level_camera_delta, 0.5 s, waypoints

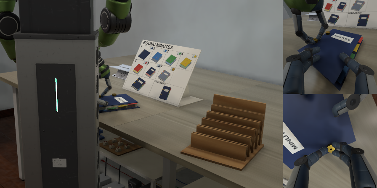R -193 525 1787, -6 100 0, -99 -6 -9, 8, tips 0 -13 143, 12 14 145, -12 12 145. L -182 523 1681, 40 37 84, 87 15 -47, 50, tips 0 34 145, 12 -33 147, -12 -33 147. Base. Camera 565, 1 28 96, 100 -2 0

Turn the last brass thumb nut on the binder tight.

R498502498499638501492t500526486i500477489m500479490 L497505499500500502503t500503500i500500500m500500501 B500500500
